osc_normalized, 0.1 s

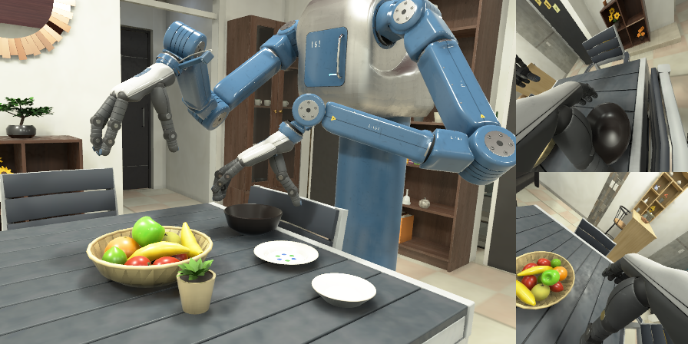R 831 54 968, 0 0 -100, 100 0 0, 136, tips 21 -15 175, 30 148 177, 6 149 178, -18 150 173, -40 147 146. L 537 126 819, -1 0 -100, -64 77 1, 136, tips 19 37 163, 30 -170 162, 6 -170 163, -18 -171 159, -40 -167 130. Camera 1182 919 1061, -62 -77 -16, -78 62 4

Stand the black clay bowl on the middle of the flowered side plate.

[0.000, 0.000, 0.000, 0.000, 0.000, 0.000, -1.00, 0.000, 0.000, 0.000, 0.000, 0.000, 0.000, 0.000, 0.000, 0.000, 0.000, 0.000, 0.000, 0.000, 0.000, 0.000, 0.001, -0.001, -0.050, 0.000, 0.000, 0.000, -1.00, -0.002, -0.006, 0.006, 0.000, 0.000, 0.000, 0.000, 0.007, 0.005, 0.000, 0.007, 0.006, -0.002, 0.007, 0.004]
